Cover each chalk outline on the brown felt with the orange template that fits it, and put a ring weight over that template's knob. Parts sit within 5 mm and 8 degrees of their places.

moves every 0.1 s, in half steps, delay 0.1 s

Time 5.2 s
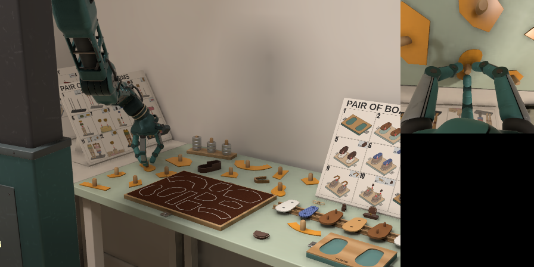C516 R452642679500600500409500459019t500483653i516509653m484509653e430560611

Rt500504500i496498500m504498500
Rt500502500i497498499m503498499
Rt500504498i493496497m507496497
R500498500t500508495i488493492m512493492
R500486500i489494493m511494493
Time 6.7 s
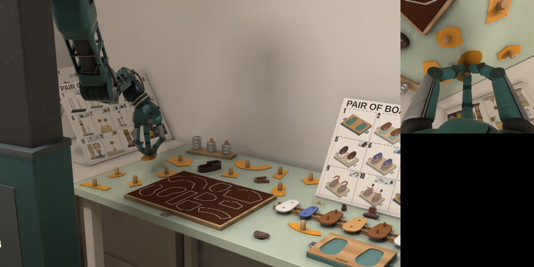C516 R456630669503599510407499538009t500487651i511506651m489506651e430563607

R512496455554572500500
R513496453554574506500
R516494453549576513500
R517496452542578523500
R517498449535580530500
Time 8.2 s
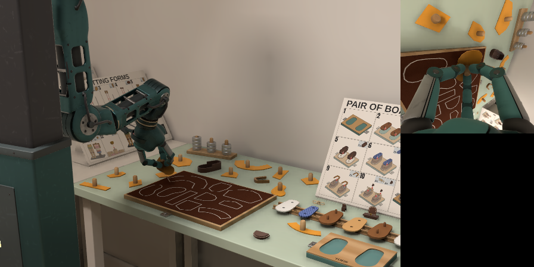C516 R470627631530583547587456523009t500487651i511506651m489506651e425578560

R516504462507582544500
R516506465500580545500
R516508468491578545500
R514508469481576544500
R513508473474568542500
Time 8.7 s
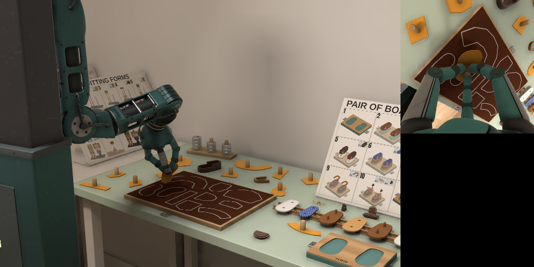C516 R474629621521594526589492455009t500487651i511506651m489506651e423578559

R511510477469560539500
R511516480474550531500
R509522483483540520500
R504532490491524508500
R500538494
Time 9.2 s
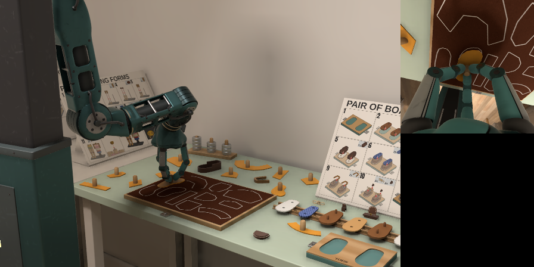C516 R476634615500600501560500420009t500487651i511506651m489506651e431577564

R499530499i490493494m510493494
R500518500i490493494m510493494
Ri490493494m510493494
R500502500500500500500i490493494m510493494
Ri490493494m510493494
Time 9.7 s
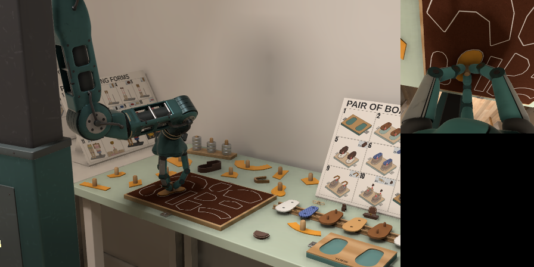C516 R476639615500600500559500419009t500487651i511506651m489506651e431577564

Ri490492494m510493494
Rt500506497i492494496m507495496
Rt500502499i497498499m503498499
R500502500t500499500i501500500m499500500
R500500500t500499500i501501500m499501500
Rt500498500i502501500m498501500
R500496500t500498500i502501500m498501500
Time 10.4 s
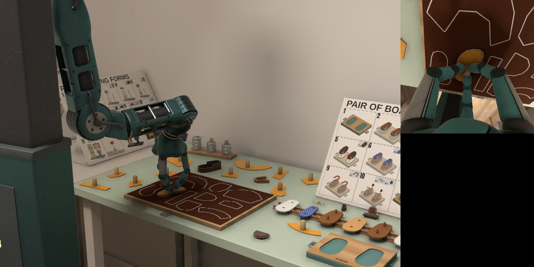C516 R476639615500600500559500419013t500485651i512507652m488507651e431577564

R500490500t500494500i505503500m495503500
R500482500t500488501i511506501m489506501
R499474501500498500500t500487501i512507501m488507501
R489466511500490500500t500490501i510506501m490506501
R474462525500476500500
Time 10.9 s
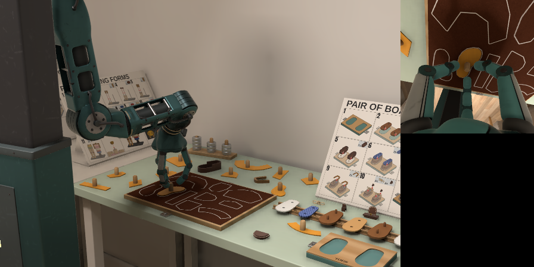C516 R476635615500600500560500420038t500472652i523513652m477513652e431577564

R453466549500454500500
R432474570499436501500
R419482583499430501500
R413490589499428501500
R412496590501430501500
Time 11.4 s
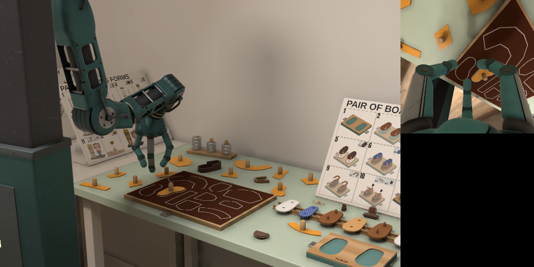C516 R460628631501600499590499456046t500469653i527516653m473516653e434576571

R412502590501432501500
R413508589500436503500
R417512584500440503500
R426518573501446501500
R439524560501454501500
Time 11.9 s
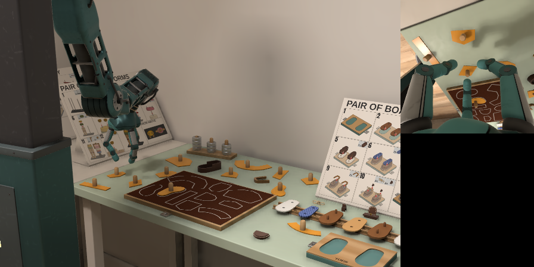C516 R438629653501600499599500513046t500469653i527516653m473516653e435571591

R457528542501470501500
R476528527501482501500
R489522511
R497512503
hold
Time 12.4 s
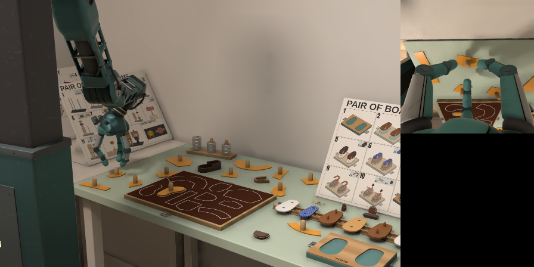C516 R429636661500600500594500534046t500469653i527516653m473516653e433565604

hold
hold
R501514501t500503500i497498500m503499500
R503526500t500509500i492496500m507496500
R503530500t500513500i489494500m510494500
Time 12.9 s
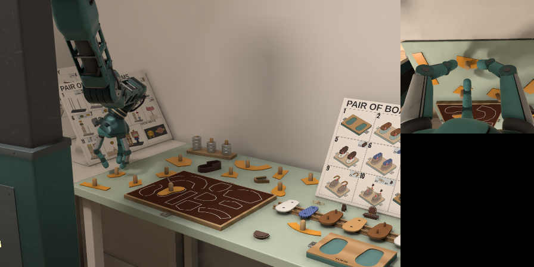C516 R429638661500600500594500533043t500470653i526515653m474515653e433565604

R500526500t500513500i489494500m511494500
R500516500t500511500i490494500m511494500
R500506500t500504498i495497498m505497498
Rt500502500i498499500m502499500
R500500500t500502499i498499499m502499499
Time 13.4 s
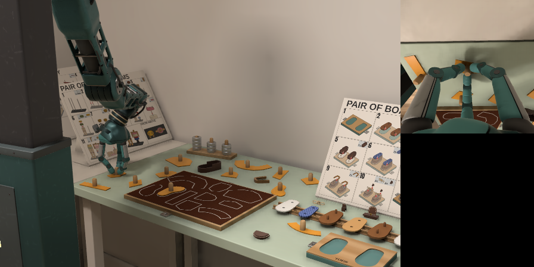C516 R430642661500600500594500533013t500486652i513507652m487508652e434564606

Rt500506498i493496497m507496497
R500496500t500510496i488493494m512493494
R500484500t500511495i486492492m514492492
R499472499t500510495
R500460497506498500500
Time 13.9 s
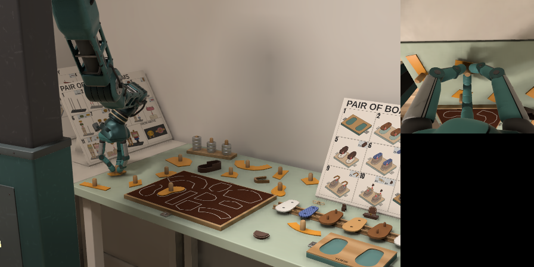C516 R430640661500600500594500533009t500488652i511507652m489507652e434564605

R501456496516494499500
R504464493537486495500
R506474489555478490500
R507478482561462482500
R513474479560444472500
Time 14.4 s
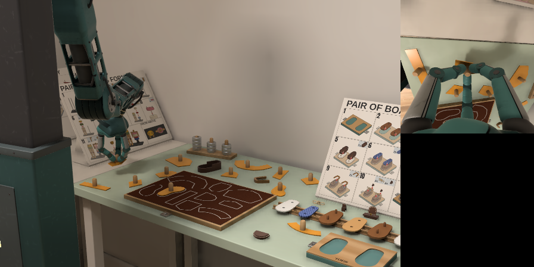C516 R431631660503596529589485542009t500488652i511507652m489507652e431572590

R517472477544432459500
R520474478527426451500
R523478478516426442500
R524482473512428438500
R527482470503430435500
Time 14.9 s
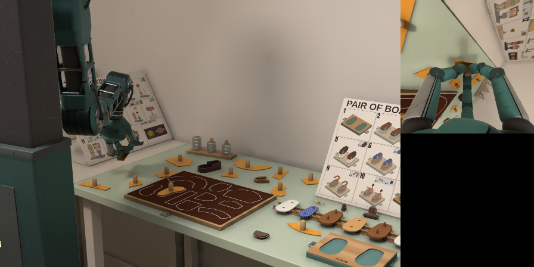C516 R436624655508579561535441573009t500488652i511507652m489507652e426577570

R528484469495430435500
R528486472483430438500
R527490473472430440500
R527496476468430445500
R527498476464428449500
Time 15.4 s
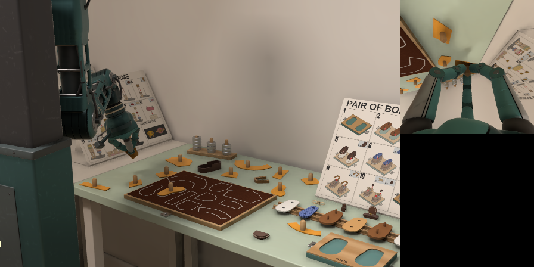C516 R443621647512581558453453575009t500488652i511507652m489507652e424578563

R523502478456426459500
R521504482449428471500
R517508489442440487500
R514510494441454500500
R510512499448468507500
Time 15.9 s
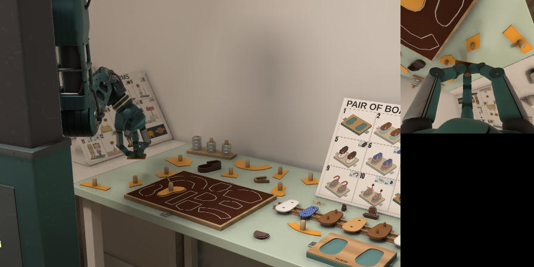C516 R449622642507597525409496541009t500488652i511507652m489507652e424577568

R507514499459478510500
R503512497476488507500
R501508496489494503500
R500506497
hold
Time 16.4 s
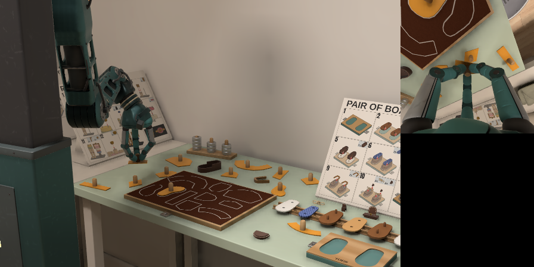C516 R450625641500600500404500527009t500488652i511507652m489507652e426575580

hold
hold
hold
B493500494
B479500481
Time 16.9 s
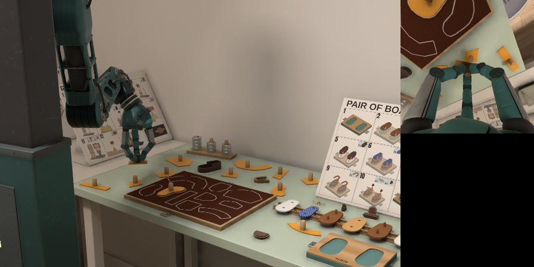C516 R450626641500600500404500527009t500488652i511507652m489507652e426575580

B463501467
B454502458
R497494489 B454502460
B465501470
B482500485
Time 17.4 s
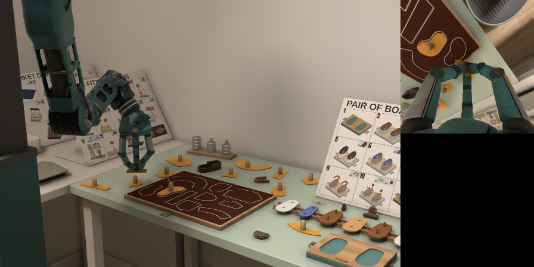C516 R451625618500600500408500539009t500488652i511507652m489507652e421575564

R505506514 B498500491
B508500485
B514500470
B518499455
B522499443
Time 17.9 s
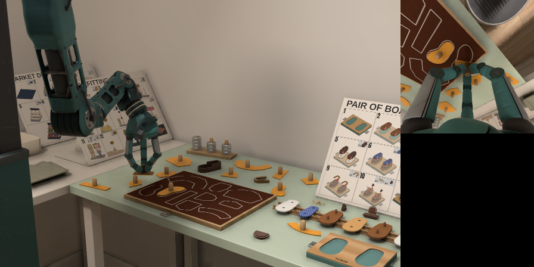C516 R459626617500600500411500545009t500488652i511507652m489507652e422575561

B525499434
B529498427
R504502502 B531498422
B531498421
B530498423
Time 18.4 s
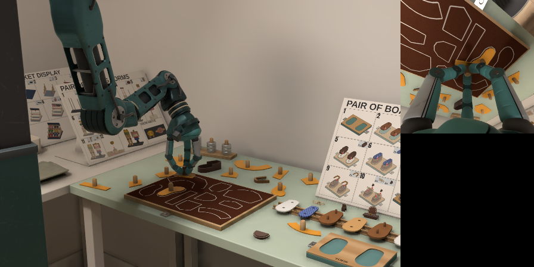C516 R490626610500600500425500566009t500488652i511507652m489507652e440575565

B528498426
B526498435
B523499443
B518499455
B512499468
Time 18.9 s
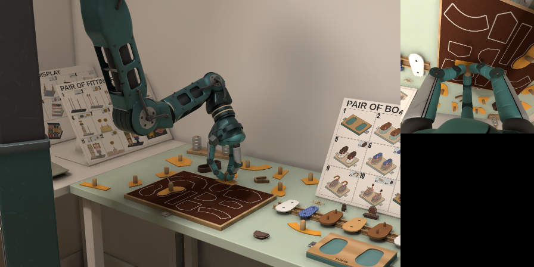C516 R517626596500600500443500582009t500488652i511507652m489507652e459575565

B507500482
R496498500
R496498502
hold
hold
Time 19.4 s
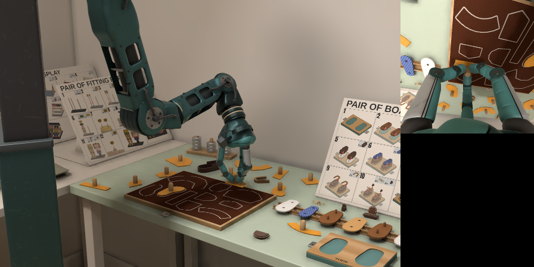C516 R522625593500600500447500585009t500488652i511507652m489507652e464575564

hold
hold
hold
hold
E507500
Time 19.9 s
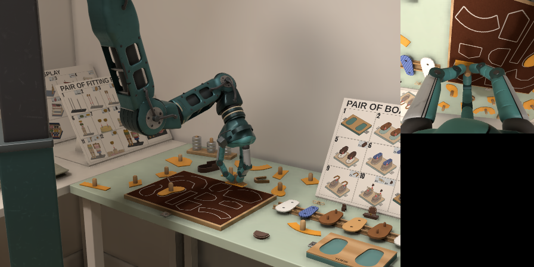C516 R522626593500600500447500585009t500488652i511507652m489507652e464575564

E528500
E561500
E594500
E616500
E620500
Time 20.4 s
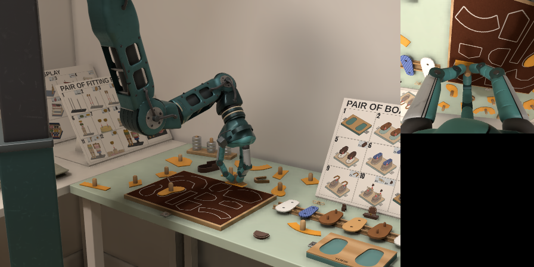C516 R522626593500600500447500585009t500488652i511507652m489507652e464575564

E606500
E575500
hold
hold
hold
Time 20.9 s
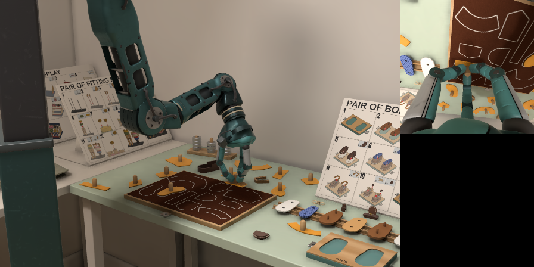C516 R522626593500600500447500585009t500488652i511507652m489507652e464575564

hold
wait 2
R500498500
R497492497
R491490494
R484508487
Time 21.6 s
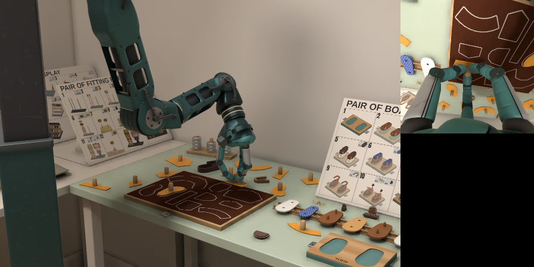C516 R522625593500600500447500585009t500488652i511507652m489507652e464575564

R480530483
R481550485
R489558492
R494552497
R500538500
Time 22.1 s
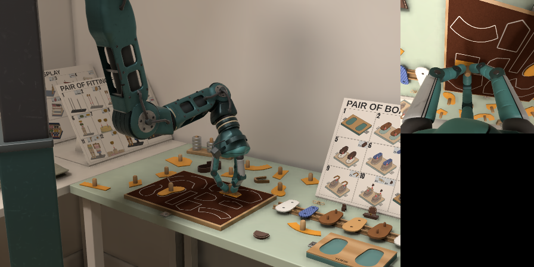C516 R518633590500600500447500585009t500488652i511507652m489507652e460576560

R501522501
R501510501
R500504500
hold
hold
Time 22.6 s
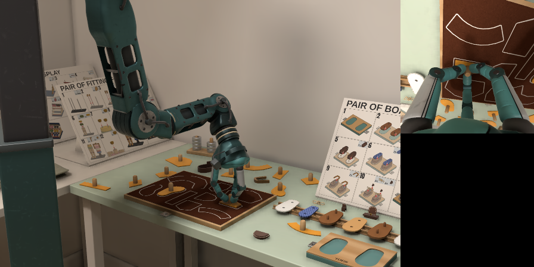C516 R518639590500600500447500585009t500488652i511507652m489507652e460576560

hold
Rt500505498i493496497m506497497
R500500500t500499500i499500500m501500500
Ri501500500m499500500
R500498500t500499500i501501500m499501500
R500494500t500498499i502501499m498501499
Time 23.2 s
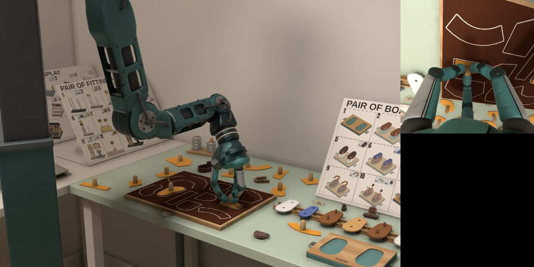C516 R518639590500600500447500585012t500486652i513507653m487507652e460576560

R500490500t500497499i502501499m498501499
R500484500t500491500i507504500m493504500
R501474501t500486501i512507501m488507501
R511464508500490500500t500486501i512507501m488507501
R524460521500474500500
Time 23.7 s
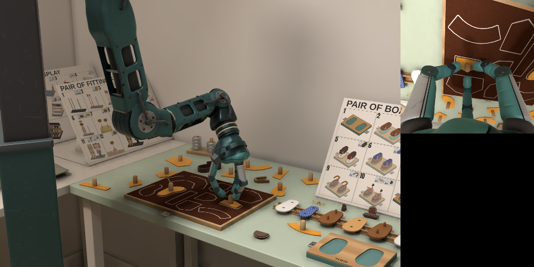C516 R518635590500600500446500584033t500475652i521512652m479512652e460576560

R547464540500450500500
R569474558500432500500
R584484571500424500500
R592492578500422500500
R594502578500422500500
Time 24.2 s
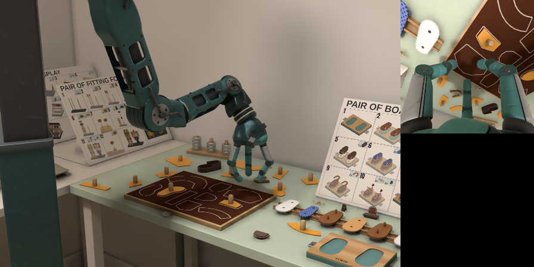C516 R534628603500600499411500546046t500469652i527516653m473516652e467574567

R590512574501426499500
R576520563501432499500
R562524551503440500500
R542530535503458500500
R524532521504476499500
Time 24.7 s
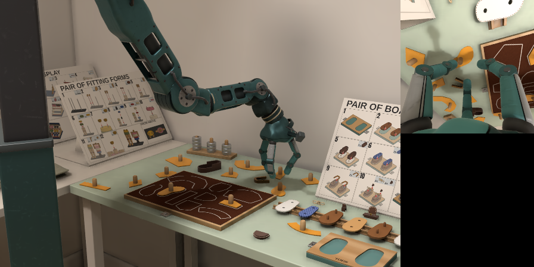C516 R553631620499600499401499487046t500469652i527516653m473516652e483565578

R509526508501490499500
R503514503
hold
hold
hold
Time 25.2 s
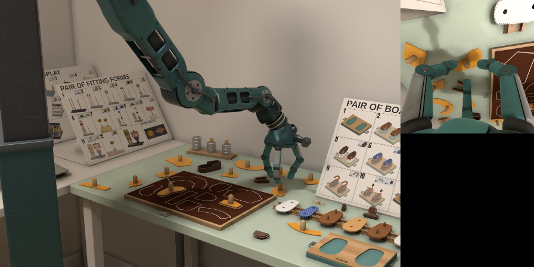C516 R556636622500600500402500480046t500469652i527516653m473516652e487562580

R499514501t500506500i495497500m505497500
R499528501t500511500i490494500m510494500
R499532501t500512500i489494500m510494500
R499526501t500512500i489493500m511494500
R500516500t500501500i497498499m502499499
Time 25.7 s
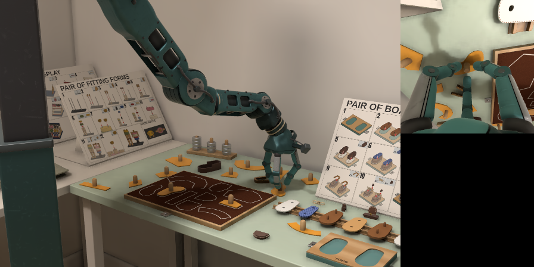C516 R555641622500600500402500480025t500480653i518510653m482511653e489561581

R500508500t500505498i493496497m507496497
Rt500504500i496498500m504498500
Rm503498501
R500498500t500501501m502499501
R500496500t500502499i496498498m503498498
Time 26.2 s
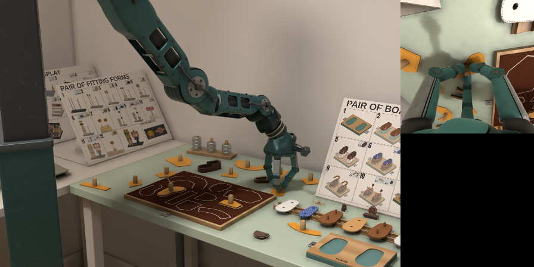C516 R555643622500600500402500481012t500486653i512507653m487507653e489560581

R500486500t500506496i491495494m508495495
R499474499t500509495i488493492m511494493
R493460499500502500500m511494493
R484454499500504500500m511494493
R455456501500510500500t500508496i489494493
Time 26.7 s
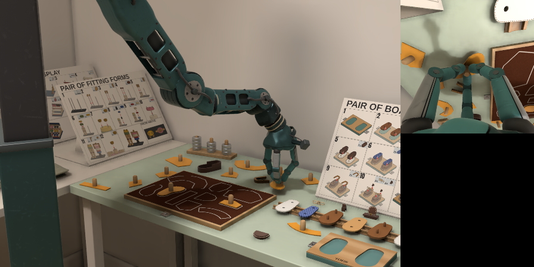C516 R554636622500600500402500481009t500487652i510506652m489506651e487562580

R422466497500518500500
R394474497500522500500
R378480496500524500500
R370486496499520501500
R370490496500516503500
